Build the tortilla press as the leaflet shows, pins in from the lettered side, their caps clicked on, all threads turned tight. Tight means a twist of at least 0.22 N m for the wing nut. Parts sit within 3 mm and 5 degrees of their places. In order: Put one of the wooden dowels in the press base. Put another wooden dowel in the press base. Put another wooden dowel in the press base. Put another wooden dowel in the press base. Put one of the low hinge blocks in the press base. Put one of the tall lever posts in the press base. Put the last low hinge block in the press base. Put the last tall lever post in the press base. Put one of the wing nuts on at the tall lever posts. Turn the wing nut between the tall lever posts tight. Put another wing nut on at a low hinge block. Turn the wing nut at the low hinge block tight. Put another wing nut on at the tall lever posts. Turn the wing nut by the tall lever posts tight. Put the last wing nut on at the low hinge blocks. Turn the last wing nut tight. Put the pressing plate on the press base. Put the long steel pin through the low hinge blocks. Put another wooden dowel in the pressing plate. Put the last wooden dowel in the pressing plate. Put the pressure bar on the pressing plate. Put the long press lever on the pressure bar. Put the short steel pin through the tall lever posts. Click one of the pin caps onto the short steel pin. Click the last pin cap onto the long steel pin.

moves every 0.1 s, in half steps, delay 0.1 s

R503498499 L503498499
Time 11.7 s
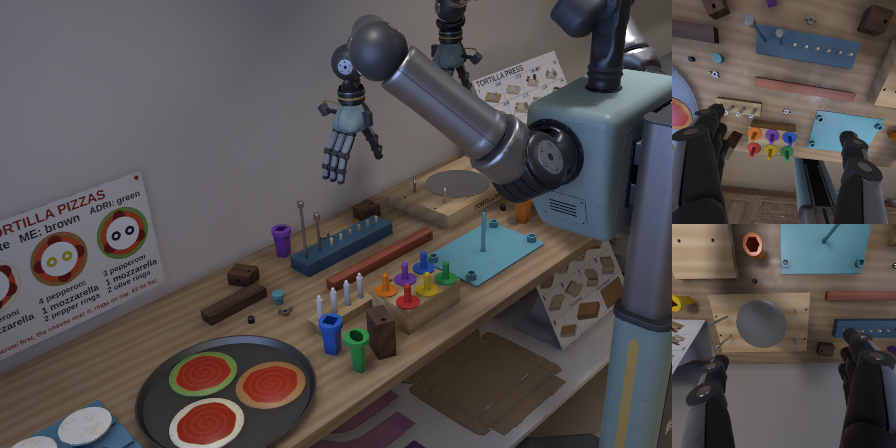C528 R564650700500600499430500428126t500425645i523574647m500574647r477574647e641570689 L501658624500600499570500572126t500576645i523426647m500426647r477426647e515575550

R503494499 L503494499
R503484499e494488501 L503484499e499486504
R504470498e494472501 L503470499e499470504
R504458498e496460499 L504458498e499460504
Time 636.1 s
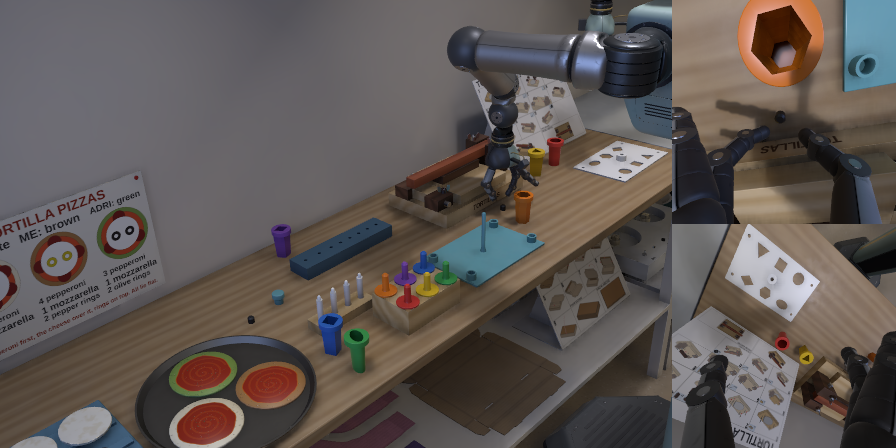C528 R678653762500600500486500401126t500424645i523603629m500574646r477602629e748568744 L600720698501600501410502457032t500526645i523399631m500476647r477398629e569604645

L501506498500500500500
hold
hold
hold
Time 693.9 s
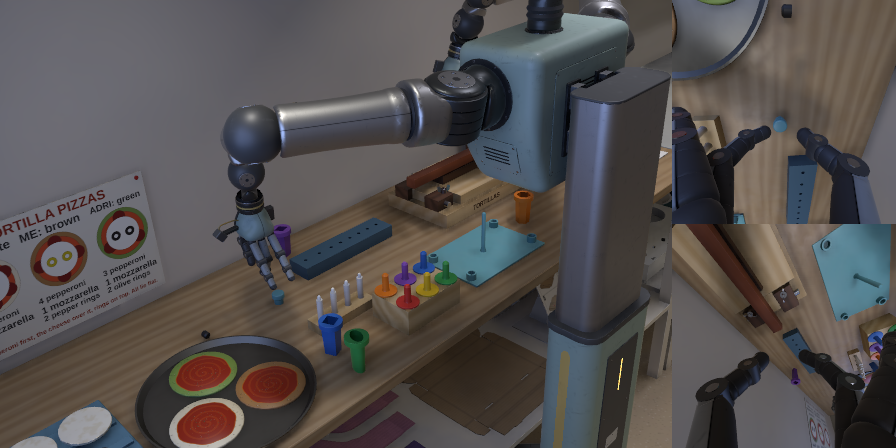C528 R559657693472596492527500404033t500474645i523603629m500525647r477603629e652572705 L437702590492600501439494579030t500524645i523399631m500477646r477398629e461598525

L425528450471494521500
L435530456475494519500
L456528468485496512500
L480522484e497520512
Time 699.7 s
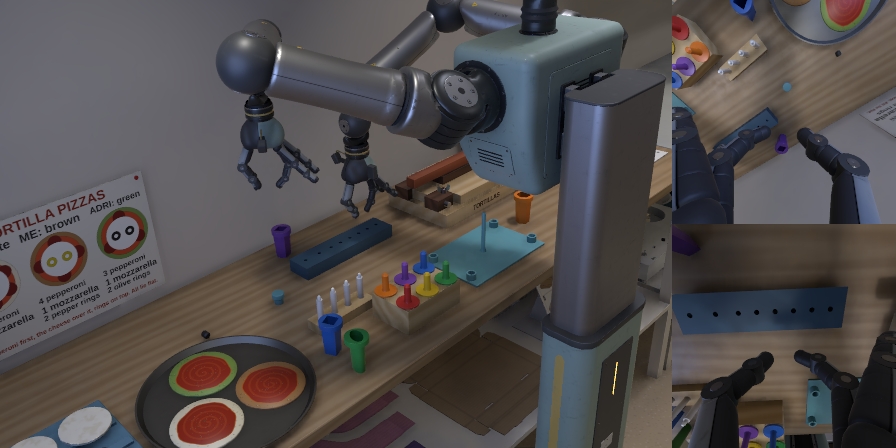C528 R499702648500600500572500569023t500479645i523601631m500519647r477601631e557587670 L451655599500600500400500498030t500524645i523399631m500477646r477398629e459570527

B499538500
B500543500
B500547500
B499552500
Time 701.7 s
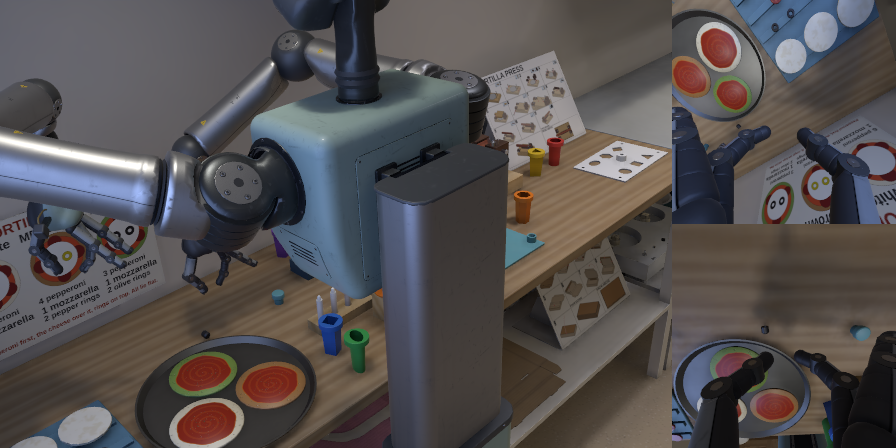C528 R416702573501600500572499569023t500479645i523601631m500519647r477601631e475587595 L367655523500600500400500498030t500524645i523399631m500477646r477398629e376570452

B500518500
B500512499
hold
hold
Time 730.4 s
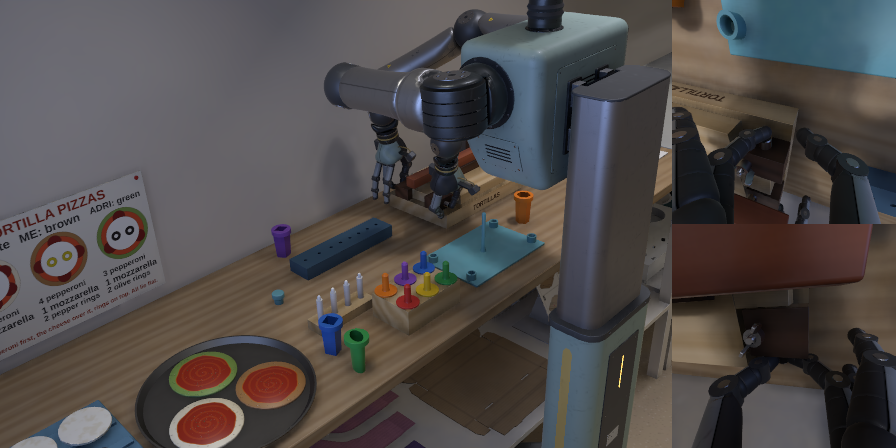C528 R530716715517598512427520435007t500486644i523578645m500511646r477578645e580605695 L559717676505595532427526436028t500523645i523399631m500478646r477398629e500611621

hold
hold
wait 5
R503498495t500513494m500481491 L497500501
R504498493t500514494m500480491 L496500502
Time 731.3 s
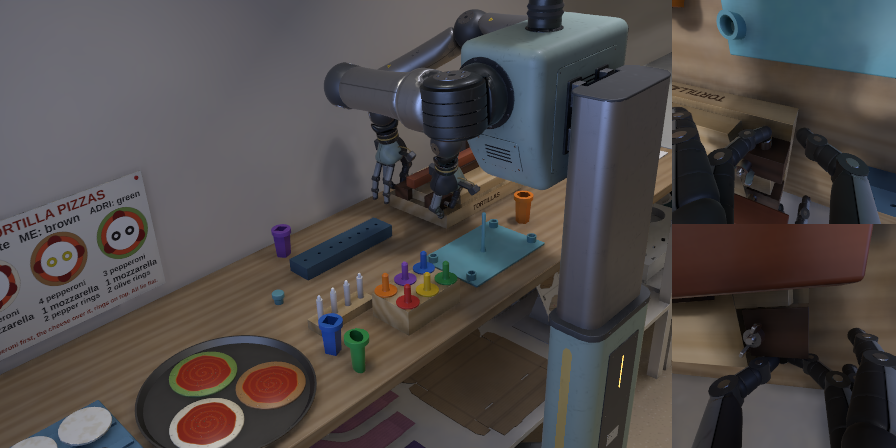C528 R530716715517598512427520435007t500486644i523578645m500511646r477578645e580605695 L559717676505594532427526436028t500523645i523399631m500478646r477398629e500611621

L497498501
hold
hold
hold
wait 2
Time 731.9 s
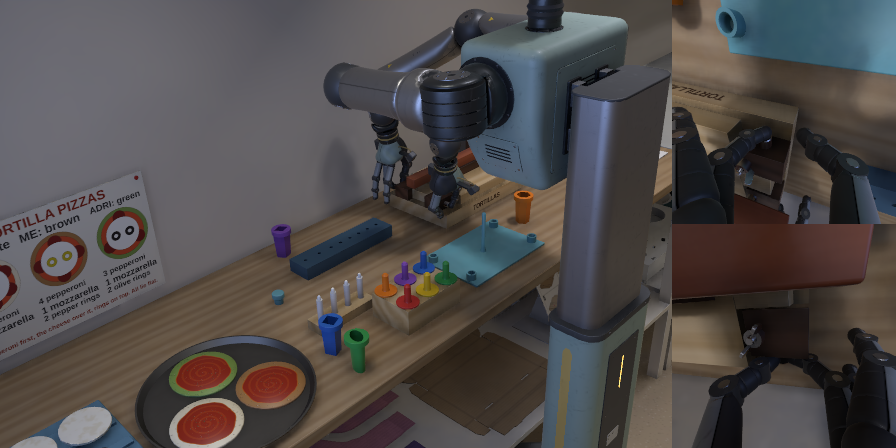C528 R530716715517598512427520435006t500487644i523578645m500510646r477578645e580604696 L559717676505595532427526436028t500523645i523399631m500478647r477398629e499611621

hold
hold
hold
hold
hold
Lm500500501
hold
hold
hold
Lm500499500
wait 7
Lm500499500
hold
Lm500500499
hold
hold
hold
hold
Lm500499501
hold
hold
hold
hold
hold
hold
Lm500501500
hold
hold
hold
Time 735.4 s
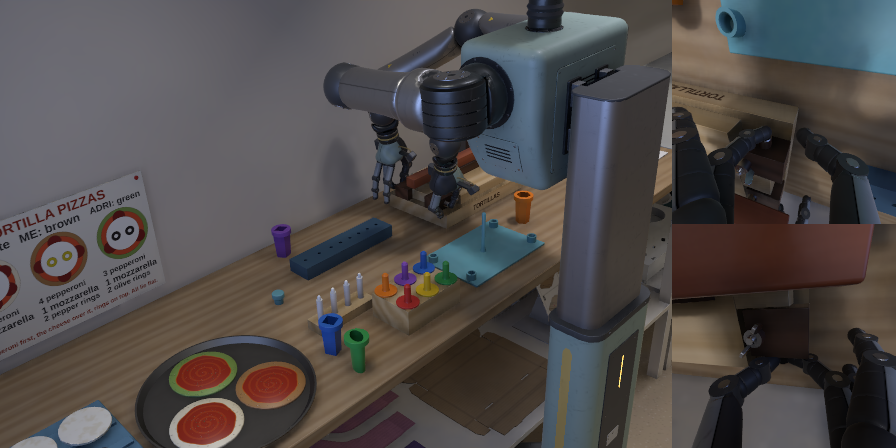C528 R530716715517598512427520435006t500487644i523578645m500510646r477578645e580604696 L559717676505595532427526436028t500523645i523399631m500478647r477398629e499611621

hold
hold
hold
hold
Rm500480490
hold
hold
hold
hold
hold
hold
hold
Lm500499500
hold
hold
hold
hold
hold
hold
hold
hold
Lm500500501
hold
Lm500501500
hold
hold
hold
hold
hold
hold
Lm500499500
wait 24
Rt500510496m500485493
Rt500503499m500495498
R502500494t500499500m500501500 Lm500501500
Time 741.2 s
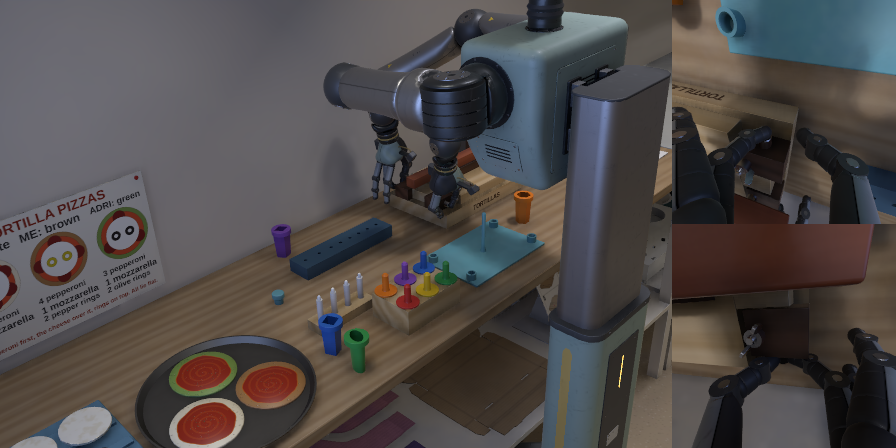C528 R530716715517598512427520435007t500486644i523578645m500511646r477578645e580604696 L559717676505595532427526436028t500523645i523399631m500478647r477398629e499611621

hold
R503498495t500499500
Rt500499500m500500499
Rt500497500m500503500
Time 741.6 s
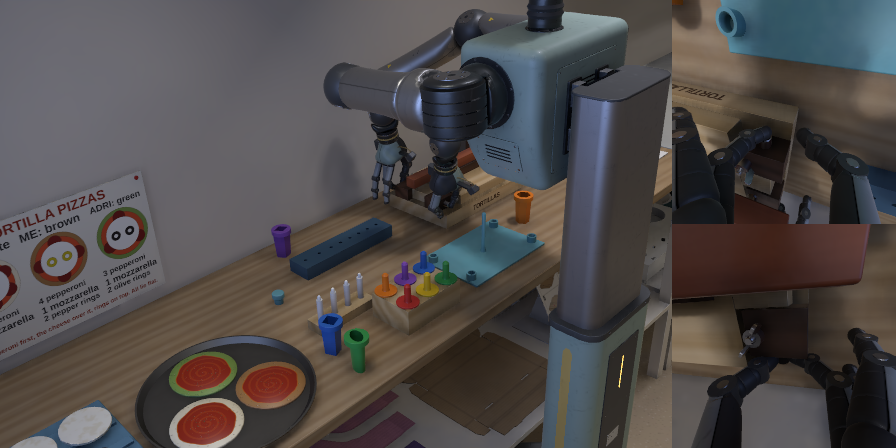C528 R530716715517598512427520435010t500485645i523578645m500513647r477578645e580605695 L559717676505595532427526436028t500523645i523399631m500478647r477398629e499611621

Rt500492500i500509495m500508500r500509495
Rt500491500i500516491m500508500r500514492
Rt500490500i500517490m500505500r500514492
Rt500492500i500512492m500503500r500512492
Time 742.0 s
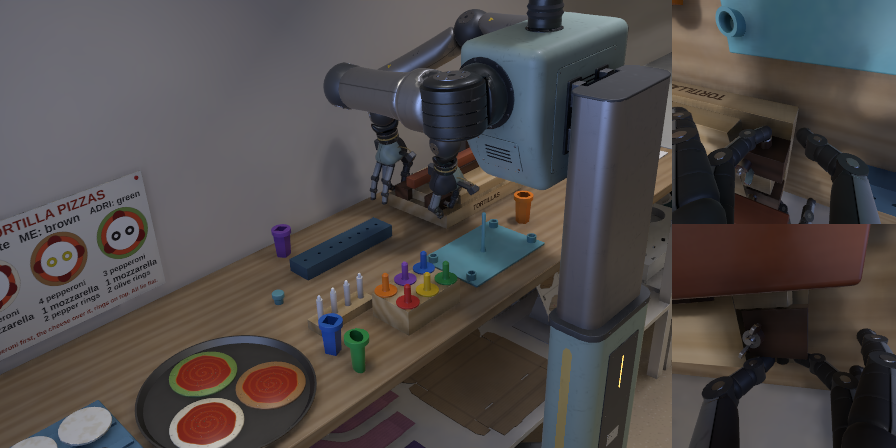C528 R530716715517598512427520435024t500478644i523591637m500520646r477589639e580605695 L559717676505595532427526436028t500523645i523399631m500478647r477398629e499611621

Ri500509493r500509493 Lm500499500
Rt500499501i500508494m500499500r500510493 Lm500499500
Rt500506499i500503498m500491497r500505497
Rt500512497i500495504m500483494r500497502
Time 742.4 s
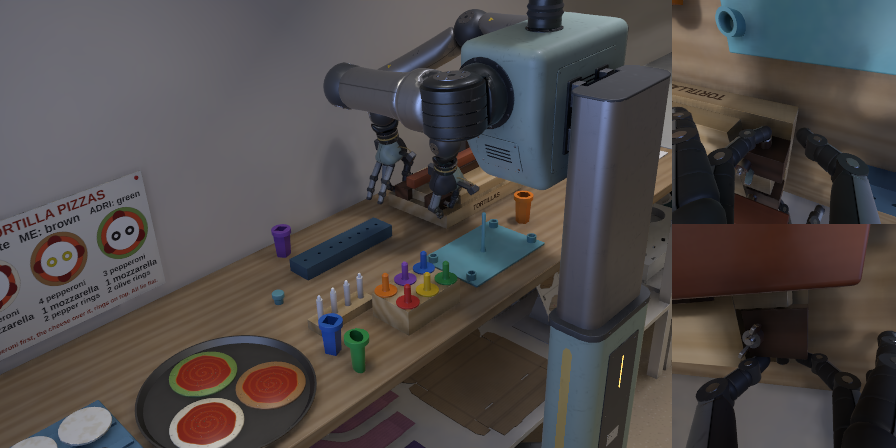C528 R530716715517598512427520435025t500476644i523602630m500518646r477601630e580605695 L559717676505595532427526436028t500523645i523399631m500478647r477398629e499611621

Rt500515495i500494505m500479491r500494505 Lm500501500
Rt500512496i500494505m500487495r500494505 Lm500501500
Rt500505499i500494505m500495499r500493505 Lm500500501
Rt500498502i500493505m500503503 Lm500499500
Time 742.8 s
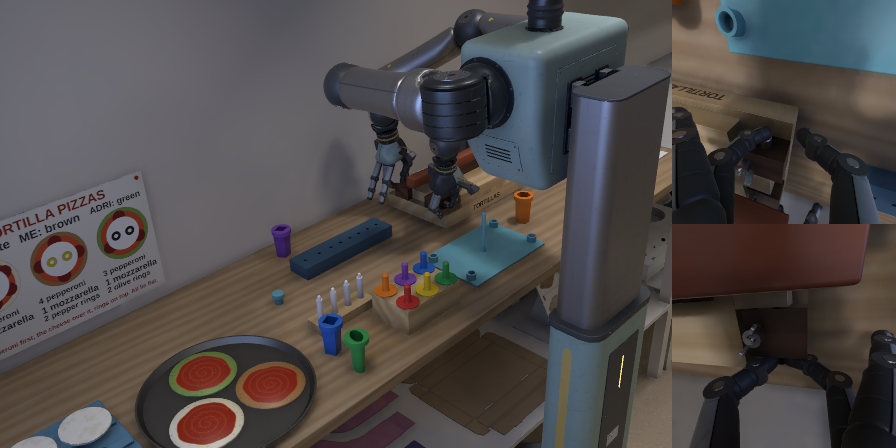C528 R530716715517598512427520435005t500485642i523595636m500508642r477594636e580605695 L559717676505595532427526436028t500523645i523399631m500478647r477398629e499611621

Rt500494503i500496503m500509504 Lm500500499
Ri500503498 Lm500500499
Ri500506495r500505497
Ri500508494m500505501r500507495
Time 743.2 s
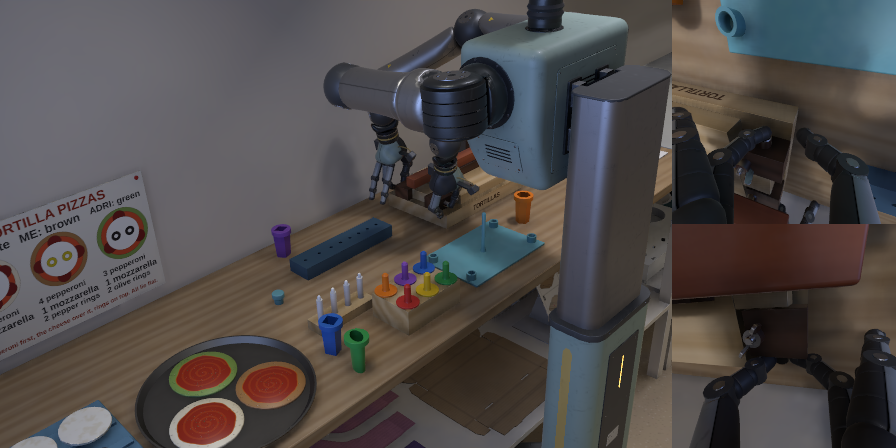C528 R530716715517598512427520435016t500481644i523594637m500515646r477591638e580605695 L559717676505595532427526436028t500523645i523399631m500478646r477398629e499611621

Ri500506495r500507494 Lm500500501
Ri500507495r500506495
hold
Ri500503497
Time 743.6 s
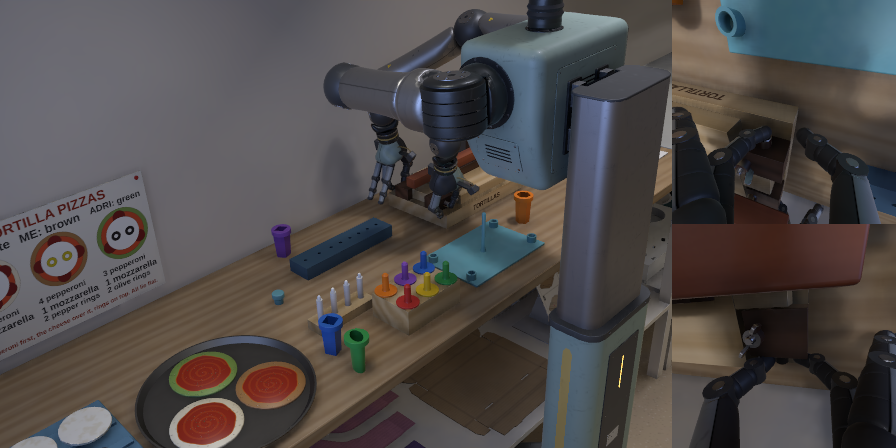C528 R530716715517598512427520435019t500481644i523599632m500518646r477598633e580605695 L559717676505595532427526436028t500523645i523399631m500478647r477398629e499611621

Ri500501499
hold
Rr500501499
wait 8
Lm500500499
hold
hold
hold
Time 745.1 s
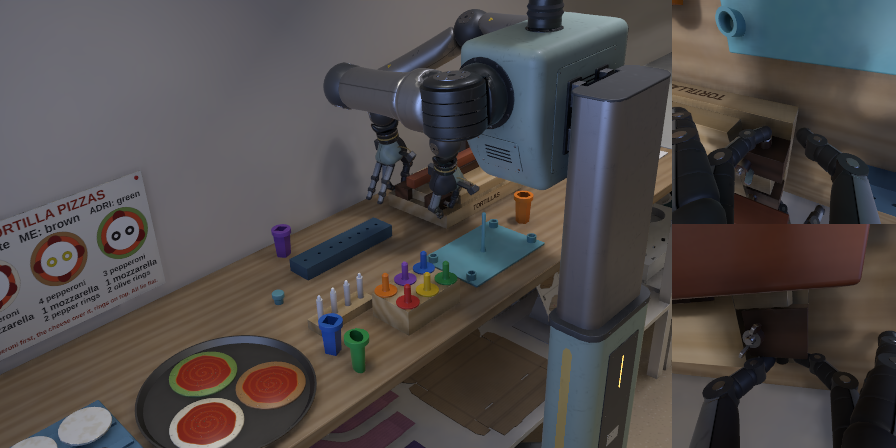C528 R530716715517598512427520435020t500481644i523600631m500518646r477600632e580605695 L559717676505595532427525436028t500523645i523399631m500478646r477398629e499611621

hold
hold
Lm500500501
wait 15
Lm500500499
hold
hold
hold
R504500498
R499500504496498502500
R494498508492494504500 Lm500501501
R491498513489492505500t500498500i500502498m500502500r500504497
R491500513488492504500
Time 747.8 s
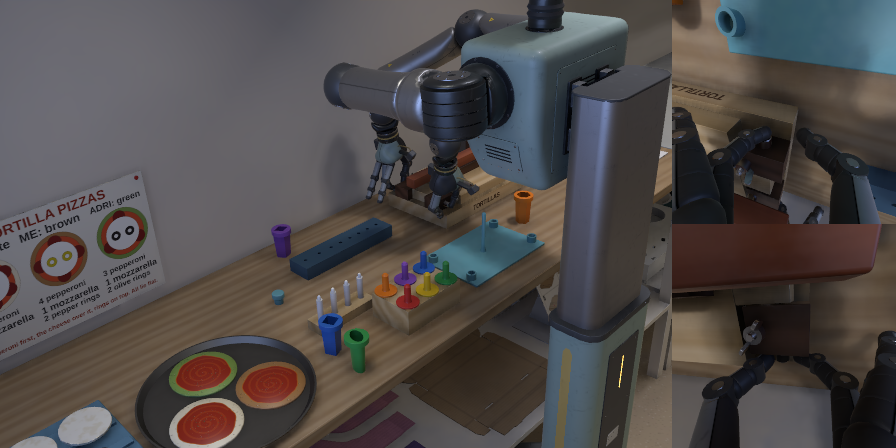C528 R529716717514599507429515431022t500479645i523600631m500519647r477600631e580605696 L559717676505595532427525436028t500523645i523399631m500478647r477398629e499611621

R491500510488492504500t500499500i500502498m500501500
R491500506489492505500r500501499
R491498499492492504500
R491498492492494504500
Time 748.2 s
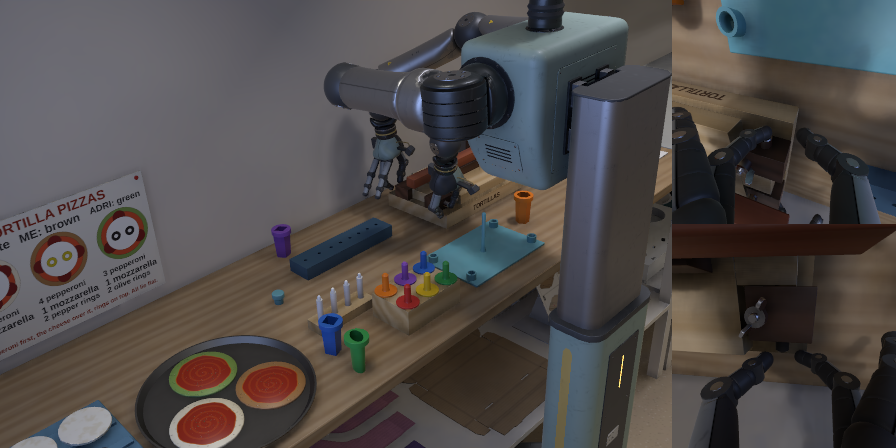C528 R527717719511599500433508426024t500479645i523602629m500520647r477603629e580607695 L559717676505594532427526436028t500523645i523399631m500478647r477398629e499611621

R488498485492494504500 Lm500499500
R488500485493494503500
R490500486493494503500
R495500487494496501500
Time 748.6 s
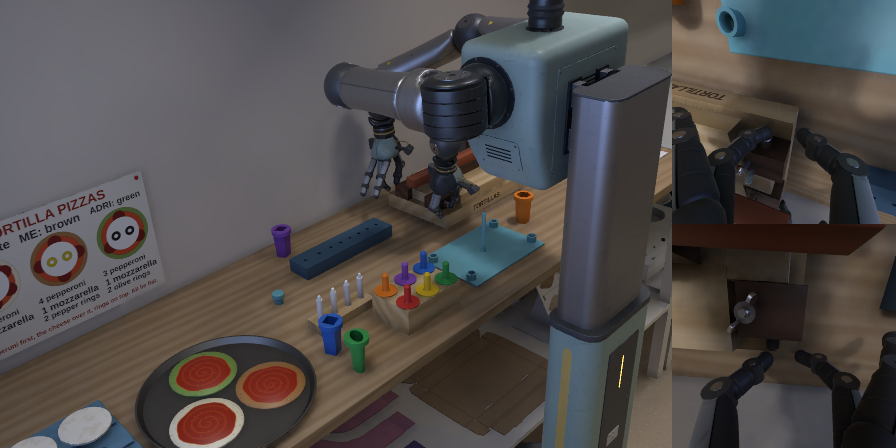C528 R524717716509599495436502423024t500479645i523602629m500520647r477603629e579608695 L559717676505595532427526436028t500523645i523399631m500478647r477398629e499611621

R500498490
R504498491 Lm500500499
R506498492499500502500
R504498493
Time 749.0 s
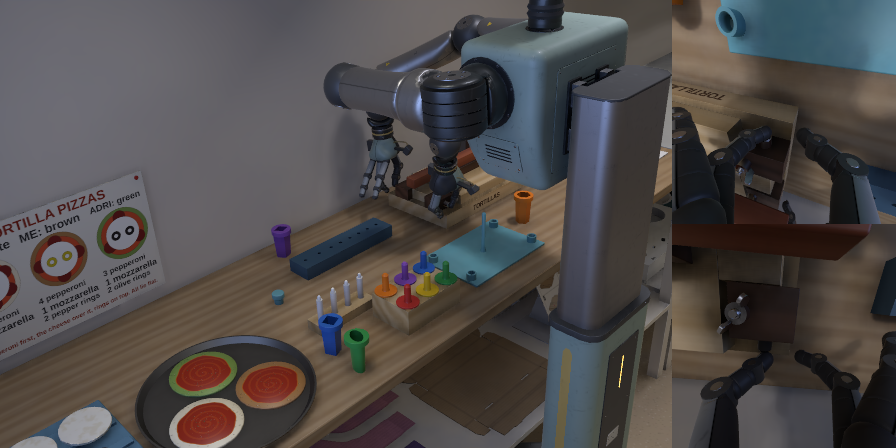C528 R524717715509599493437500422024t500478645i523602629m500520647r477603629e580607695 L559717676505595532427526436028t500523645i523399631m500478646r477398629e499611621

R506498494500500500500
L499498497
Lm500499501
hold
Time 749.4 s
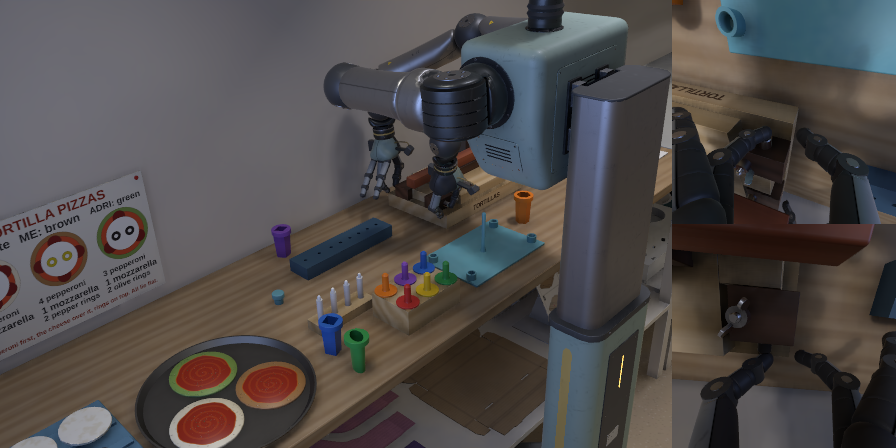C528 R524717714508599493437500422024t500478645i523602629m500520647r477603629e580607696 L559717676505595532427526436028t500523645i523399631m500478646r477398629e499611621

hold
hold
R504498493 L497498501
R506500492t500500501 L496498502
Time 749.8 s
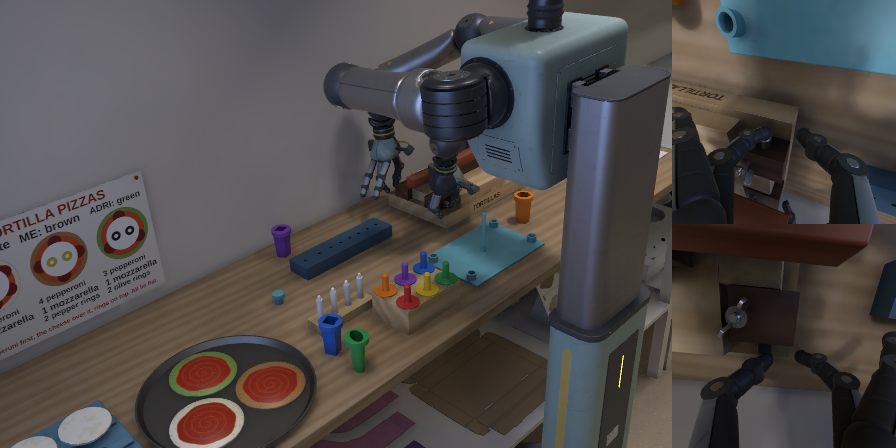C528 R524717714508599493437500422024t500478645i523602629m500520647r477603629e580607696 L559717676505595532427525436028t500523645i523399631m500478647r477398629e499611621

R507500490 L494498506
L493498507
R508500491
hold
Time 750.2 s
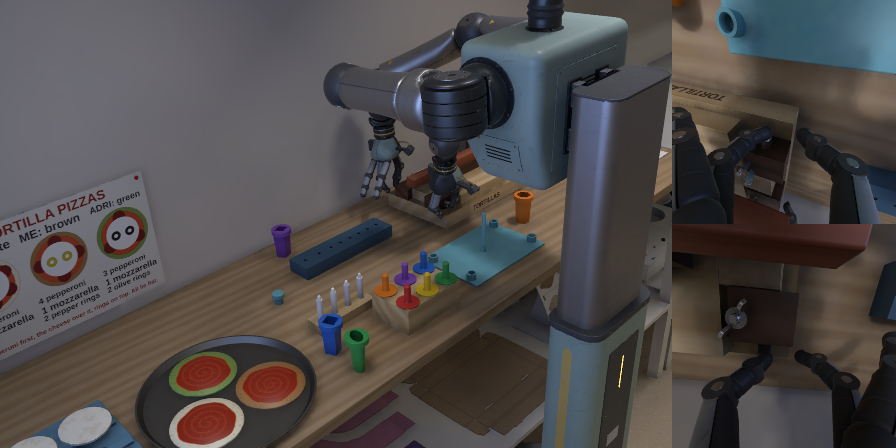C528 R524716714507600494438500422024t500478646i523602629m500520647r477603629e581607696 L559717677506595532427526437028t500523645i523399631m500478646r477398629e499611621

hold
Rt500501499 L492498504m500500501
R509502490 L491498506
R512502486 L489498509
R514500483 L485498512
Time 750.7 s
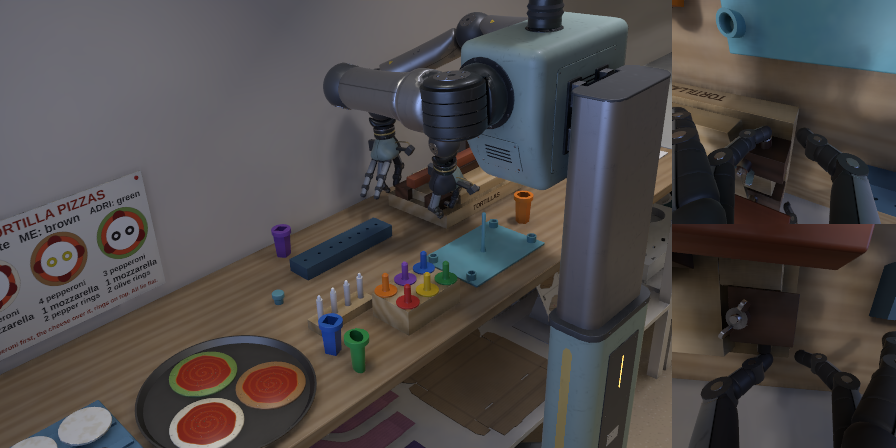C528 R524716714507600494438500422024t500478645i523602629m500520647r477603629e581606696 L559717677506595531426526437027t500523645i523399631m500479647r477398629e499611621

R515502481 L482498512
R517504482 L481498514m500499500
hold
hold
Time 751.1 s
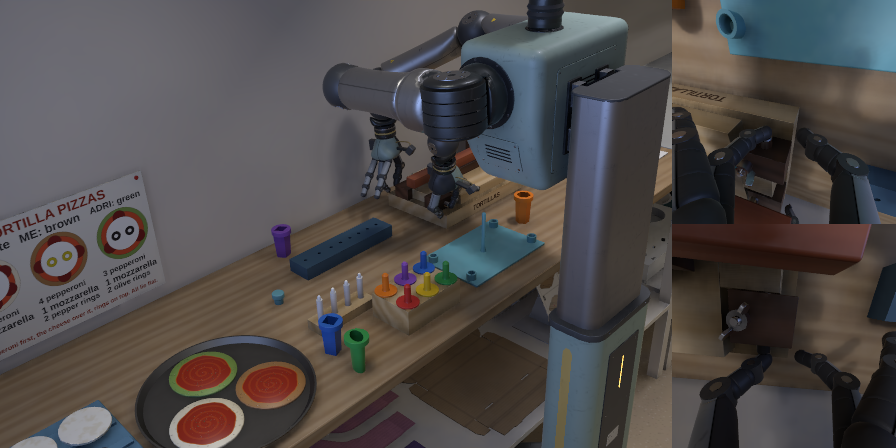C528 R524716714507600494438500421025t500477645i523602629m500520647r477603629e582606697 L559717677507595531426526438028t500523645i523399631m500478646r477398629e499611620

Rt500502500
Rt500503500
R517506482 L480496515m500499501
R519506479 L479496517
R522508479t500503499 L478496519
R523508477t500504499 L475496519
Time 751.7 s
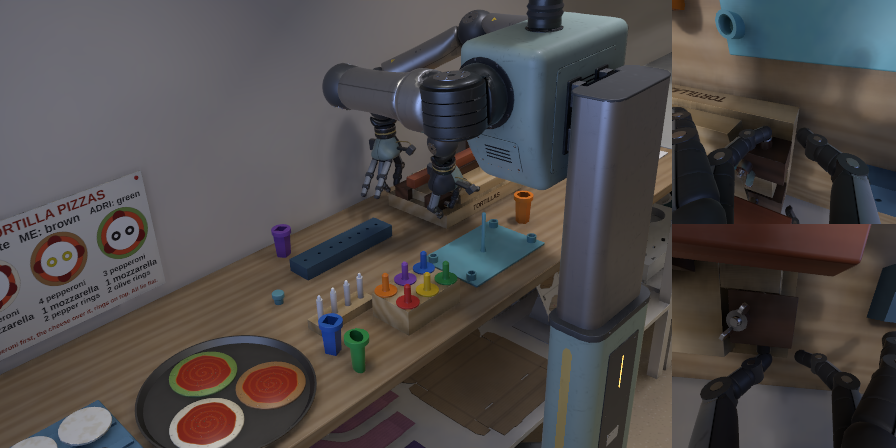C528 R525716713506600495439500421025t500477645i523602629m500520647r477603629e583605698 L559717677507595531426526438027t500523645i523399631m500478646r477398629e499611620

R524510475 L474496521
R526510472 L472496524
Rt500504499
Rt500505499
